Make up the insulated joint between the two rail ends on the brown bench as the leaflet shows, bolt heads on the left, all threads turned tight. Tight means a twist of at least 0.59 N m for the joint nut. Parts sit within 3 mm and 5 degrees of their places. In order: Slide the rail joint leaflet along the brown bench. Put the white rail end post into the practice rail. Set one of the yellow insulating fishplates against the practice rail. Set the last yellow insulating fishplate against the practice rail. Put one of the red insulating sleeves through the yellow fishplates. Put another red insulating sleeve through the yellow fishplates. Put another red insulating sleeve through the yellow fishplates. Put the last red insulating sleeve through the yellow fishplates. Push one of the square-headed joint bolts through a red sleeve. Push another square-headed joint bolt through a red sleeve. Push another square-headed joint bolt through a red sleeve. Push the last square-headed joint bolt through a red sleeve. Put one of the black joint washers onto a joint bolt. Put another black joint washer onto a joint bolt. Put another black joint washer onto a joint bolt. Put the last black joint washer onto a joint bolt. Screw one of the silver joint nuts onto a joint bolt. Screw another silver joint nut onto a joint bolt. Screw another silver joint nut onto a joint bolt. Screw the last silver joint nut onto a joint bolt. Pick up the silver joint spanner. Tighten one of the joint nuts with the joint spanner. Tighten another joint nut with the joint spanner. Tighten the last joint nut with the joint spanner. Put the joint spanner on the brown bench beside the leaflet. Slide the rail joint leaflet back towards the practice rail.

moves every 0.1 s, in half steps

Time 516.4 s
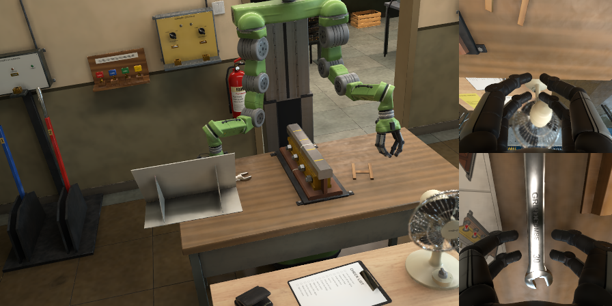C529 R456770674500600500484500599046t519468631i518530630m482530631r482469630e502723734 L641735634506594467599500517011t518514647i518486647m482486646r482514647e617691728

R499494506t500502500i500498500m500498500r500502500
Rt500503499i500496499m500495499r500504499
Rt500501500i500501501m500502501r500499501
Ri500501501r500499501
L500500502
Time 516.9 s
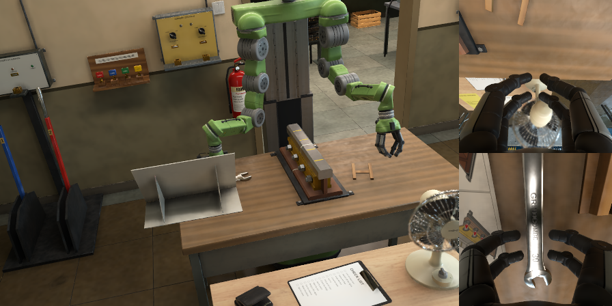C529 R456770674500600500484500599040t519471631i518527630m482527630r482473630e502723734 L640735634506594467599499517011t518514647i518486647m482486646r482514647e617691728

R500510502e500510500 L500508502e500510498
R500524502e500526500 L500524502e500526498
R502536502e500538500 L502536502e500538498
R502534500e500538498 L502534502e500536498
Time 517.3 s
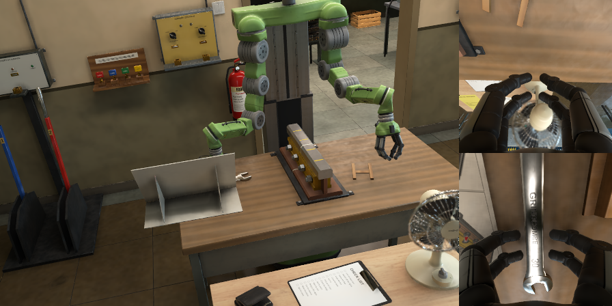C529 R456774674500600500484500599041t519471631i518528631m482528631r482472631e502727734 L640740634506594467599499517011t518514647i518486647m482486646r482514647e617696728

R502522502e500524498 L502520502e500522498
R500506502 L500506502
hold
hold
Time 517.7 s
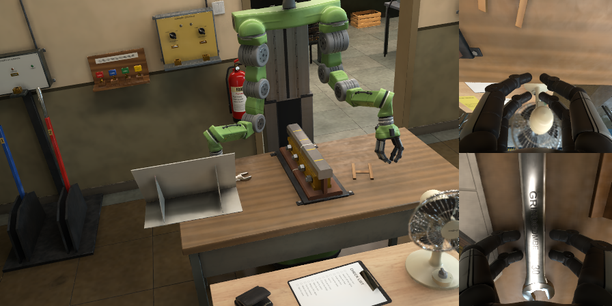C529 R456777674500600500484500599041t519471631i518528631m482528631r482472631e502730734 L640743634506594467599499517011t518514647i518486647m482486646r482514647e617698728

hold
Rt500501500i500499500m500499500r500501500
Rt500506500i500495500m500494500r500505500
Rm500490500
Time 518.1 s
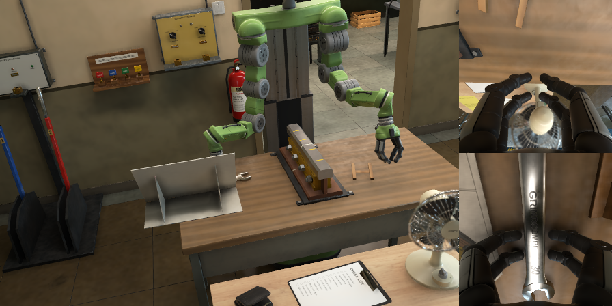C529 R456777674500600500484500599035t519475631i518525631m482525631r482475631e502730734 L640743634506594467599499517011t518514647i518486647m482486646r482514647e617698728

Ri500495500m500495500r500505500
Rt500502500i500495500m500495500r500502500
Rt500497500i500495500m500500499r500500499
Rt500502498i500493497m500491496r500509496
Rt500511493i500482489m500479488r500521489
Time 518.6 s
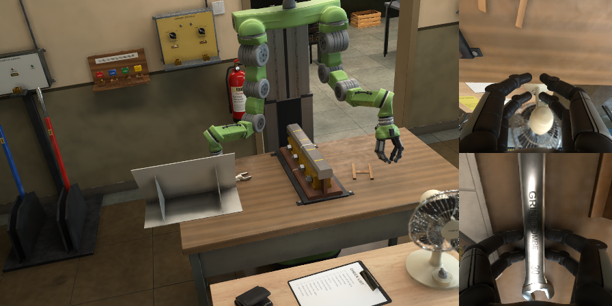C529 R456777674500600500484500599029t519476631i518520631m482521630r482476630e502730734 L640743634506594467599499517011t518514647i518486647m482486646r482514647e617698728

Rt500519489i500473481m500470480r500531481
Rt500519490i500472481m500471480r500532480
Rt500517491i500474483m500472482r500530481
Rt499516492i500475485m500473483r500529483
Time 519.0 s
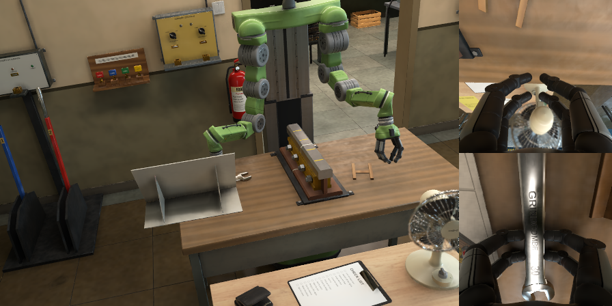C529 R456777674500600500484500599024t519478629i518519629m482519629r482478630e502730734 L640743634506594467599499517011t518514647i518486647m482486646r482514647e617698728

Rt499515492r500528483
Ri500476485
Ri500477486m500474484r500527484
R502490502t500514492i500478487m500475485r500526485 L502500502
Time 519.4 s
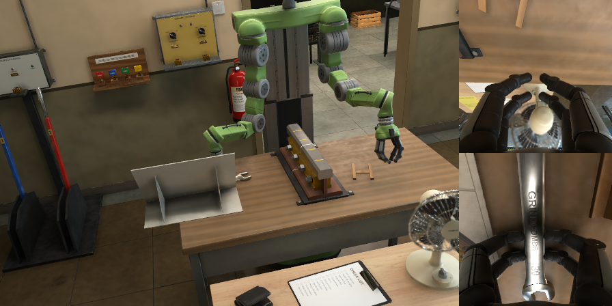C529 R456777674500600500484500599025t518478629i518519629m482519629r482478630e502730734 L640743634506594467599499517011t518514647i518486647m482486646r482514647e617698728

R502462502t500513493i500478488m500476486r500525486
R504436500i500479489m500477487
R507430495499504494500t501513493
R513438491497508488500i500479488
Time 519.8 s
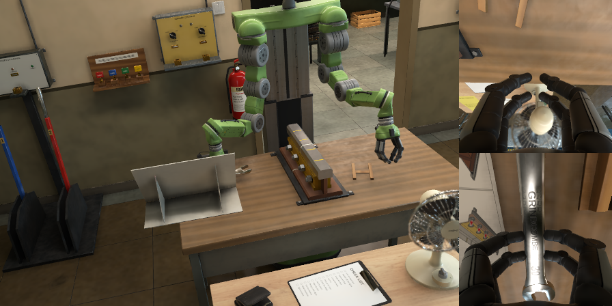C529 R457767673503600499486501599025t518478630i518519629m482520629r482478630e501729732 L640743634506594467599499517011t518514647i518486647m482486646r482514647e617698728

R513444487497510486500
R518444484496512483500i500480488r500524487
R531444475493520471500t500512493i500480489m500478488r500523487
R543444468490528459500i500481489
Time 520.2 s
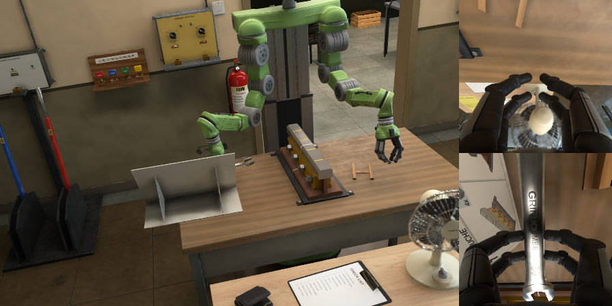C529 R463756669518598494498506600025t518478630i518519629m482520630r482478630e498720730 L640743634506594467599499517011t518514647i518486647m482486646r482514647e617698728

R546448462488530455500t500511494r500522488
R546454462489528453500i500481490m500479488
R544454466489528451500
R543450470493530449500
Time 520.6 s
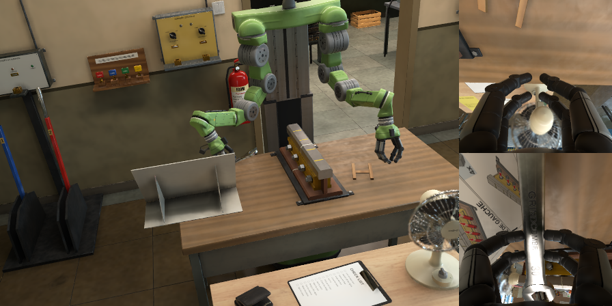C529 R473747661547586481522510597025t518478630i518519629m482520630r482478630e495710728 L640743634506594467599499517011t518514647i518486647m482486646r482514647e617698728

R541448476495530447500
R540446478499528446500
R542446480504526444500
R546446481508524444500
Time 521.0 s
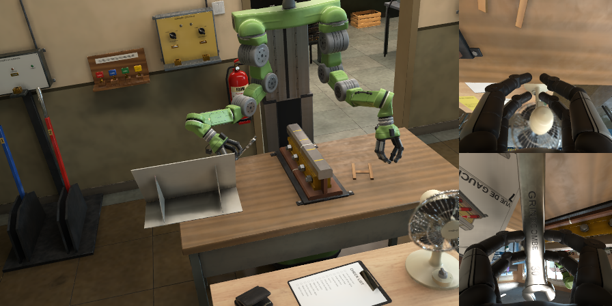C529 R482736656571563470542496591025t518478630i518519629m482520630r482478630e493704728 L640743634506594467599499517011t518514647i518486647m482486646r482514647e617698728

R552450481514522443500
R560456480522518444500
R568468483531514447500
R570476485541510452500
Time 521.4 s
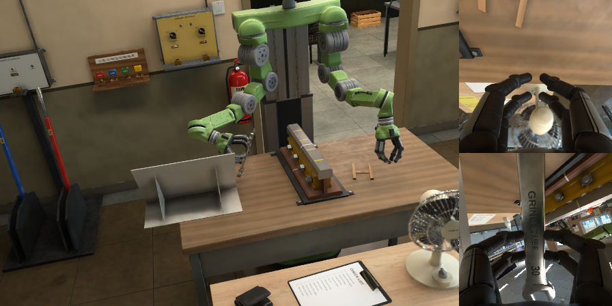C529 R496728651587538469545463581025t518478630i518519629m482520630r482478630e493700727 L640743634506594467599499517011t518514647i518486647m482486646r482514647e617698728

R568486487548508461500
R561490490554506467500i500482490m500480489
R555492493557504472500
R551490497559502476500
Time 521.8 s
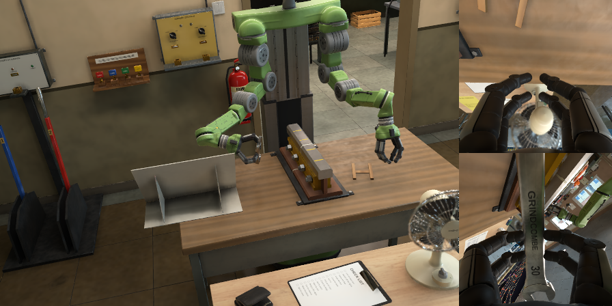C529 R508726649594527479535426558025t518478630i518519629m482520630r482477630e495698724 L640743634506594467599499517011t518514647i518486647m482486646r482514647e617698728

R548488499560502480500
R548486501562504482500e509492491
R548484503562504484500e511498493
R548482503562504484500e511500493
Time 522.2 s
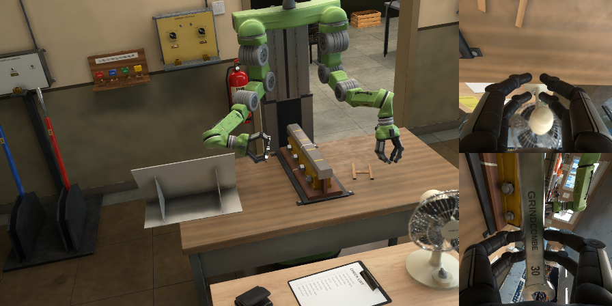C529 R518724649597523487525405519025t518478630i518519629m482519630r482477630e497696722 L640743634506594467599499517011t518514647i518486647m482486646r482514647e617699728

R548482503562502484500e511502493
R548482503562502482500e511504493
R550480503562502484500e513504495
R552478505564500484500e513502495
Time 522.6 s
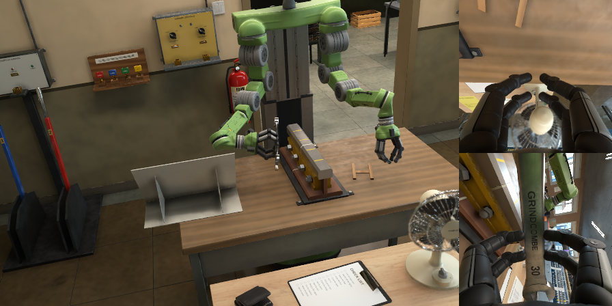C529 R528720649599516495514404475025t518478630i518519629m482519630r482477630e499696721 L640743634506594467599499517011t518514647i518486647m482486646r482514647e617699728

R552478507564498486500e513506495
R550476507563496488500e511502493
R543474508563494490500e509502491 Le500498498
R541472512563492494500e509494489
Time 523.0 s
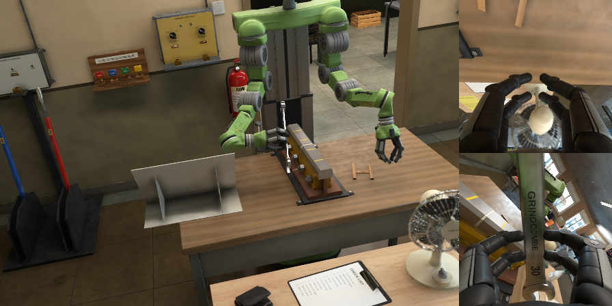C529 R538716651600508503508424436025t518478630i518519629m482519630r482477630e501696721 L641743634506594467599500517011t518514647i518486647m482486646r482514647e617699728

R541478512563490496500e509494487
R545486511562488498500e510498485
R549502509564488498500e510504481
R554514507559488498500e512504479
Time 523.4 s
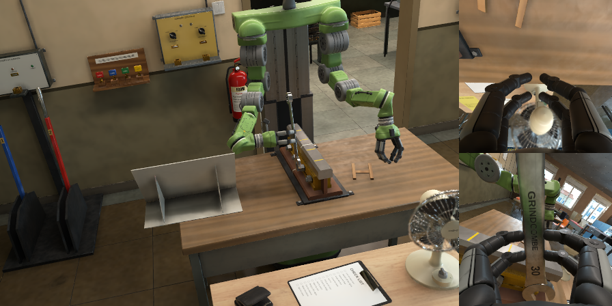C529 R548714653599503514514459410025t518478630i518519629m482520630r482477630e503696718 L641743634506594467599499517011t518514647i518486647m482486646r482514647e617699728

R552528507540492498500e512510485
R544532506522496500500
R525520507
hold
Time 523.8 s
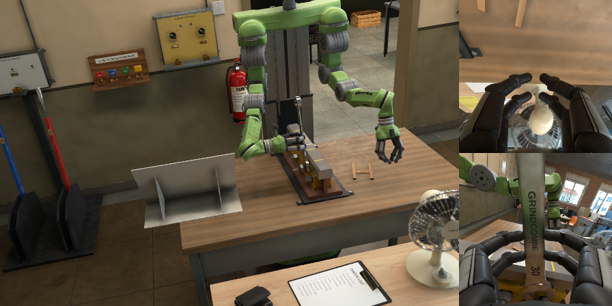C529 R555719654598500518517473405025t518478630i518519629m482520630r482477630e506698716 L641743634506594467599500517011t518514647i518486647m482486646r482514647e617699728

R500498504500502500500
R498498502
hold
hold
Ri499482491m499479488
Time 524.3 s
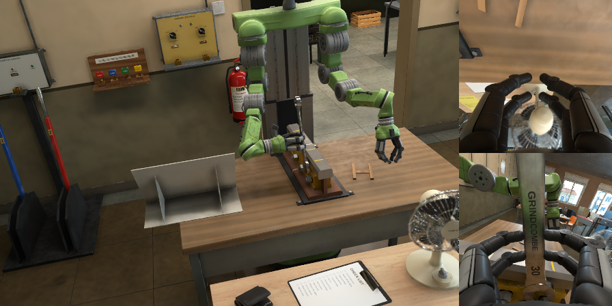C529 R555720654599500517516473405025t518478630i518519629m482520630r482477630e506698716 L641743634506594467599500517011t518514647i518486647m482486646r482514647e617699728

hold
R500500502
R498510496498500502500
R499520488
R502526482498500500500
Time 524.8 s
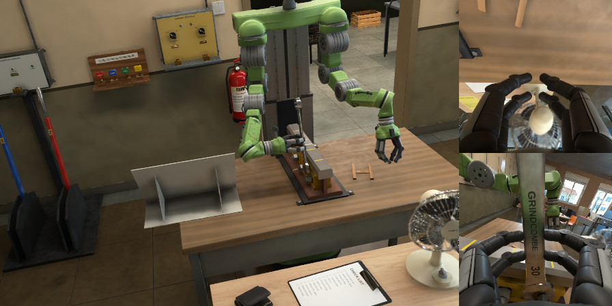C529 R555722652599501517517473405025t518478630i518519629m482520630r482477630e505699714 L641743634506594467599500517011t518514647i518486647m482486646r482514647e617699728

R502528482
R502526484
R501520488
R503516492
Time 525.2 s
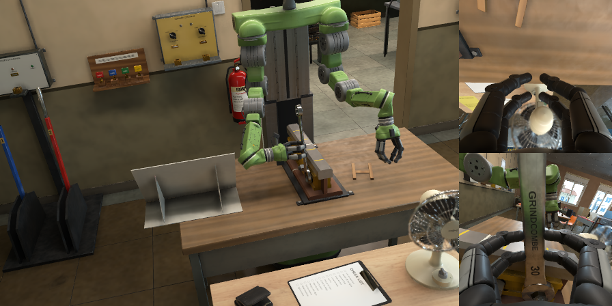C529 R555728648598500517517473405025t518478630i518519629m482519629r482477630e505701709 L641743634506594467599499517011t518514647i518486647m482486646r482514647e617699728

R503512490500500502500
R503504486508500503500
R504494480518500504500
R505490474525502507500
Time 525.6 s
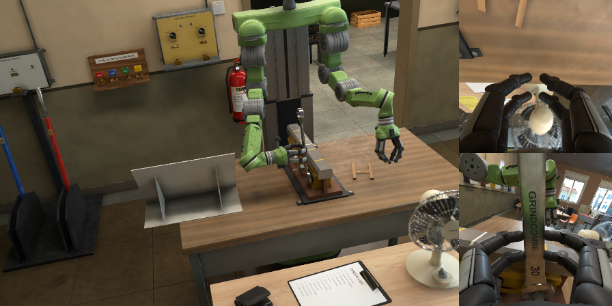C529 R556729646598500518517476404025t518478630i518519629m482519629r482477630e505701705 L641743634506594467599500517011t518514647i518486647m482486646r482514647e617699728

R505492470529502507500
R505492468531502507500i499482491m499479488r499523487
R505494466532500505500
R505498466530500505500
